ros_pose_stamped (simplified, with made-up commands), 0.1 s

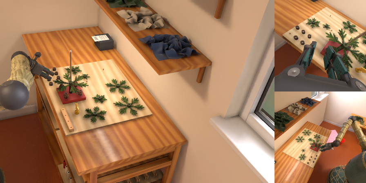R 599 133 967, 55 44 -71, 62 -78 0, 35. Camera 699 -1456 2084, 21 77 -61, 98 -18 12
pose: {position: {x: 0.5987, y: 0.1333, z: 0.9665}, orientation: {x: -0.873, y: -0.304, z: -0.359, w: 0.126}}
gripper: {position: 0.0349}

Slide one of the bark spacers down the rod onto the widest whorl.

pose: {position: {x: 0.5891, y: 0.1735, z: 0.9363}, orientation: {x: -0.871, y: -0.311, z: -0.357, w: 0.130}}
